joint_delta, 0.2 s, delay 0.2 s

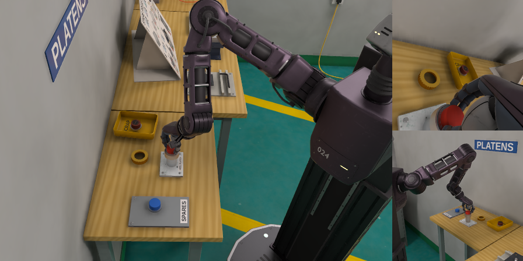R joints -40 129 -3 130 -117 68 -19, 329 -394 937, 0 0 -100, -1 -100 0, 27, tips 12 19 104, 20 58 105, 5 59 105, -8 34 50, -18 34 45. Torso joints 692. Base. Camera 794 210 1758, -49 -52 -70, -77 64 6

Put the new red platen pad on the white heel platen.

R529503488507514502486536t500480500i500520500m500519500r500499503l500500501 B500500500
